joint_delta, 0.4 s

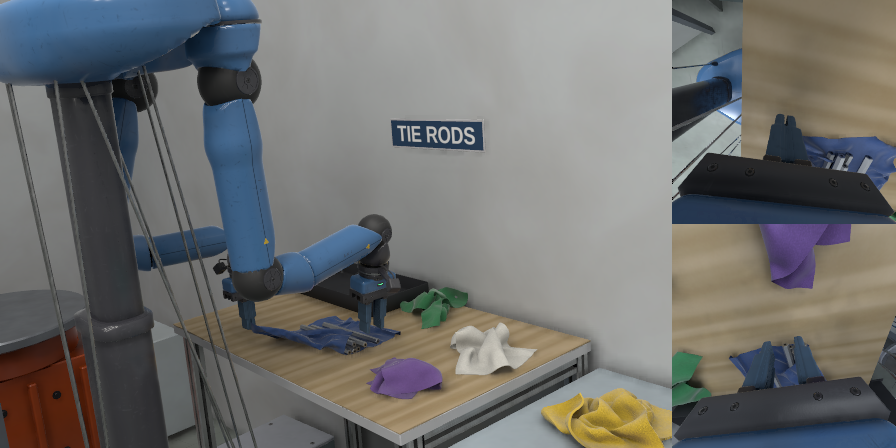R joints -5 -4 103 10 -98 -82, 409 -148 938, 0 17 -99, -100 1 0, 30. L joints -14 -25 116 0 -90 -77, 273 168 908, 0 0 -100, 100 -2 0, 2. Torso joints 845. Base. Camera -632 -1452 1544, 58 78 -22, 79 -61 -9

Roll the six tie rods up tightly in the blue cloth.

R461505490484518687506 L500500500500499499501
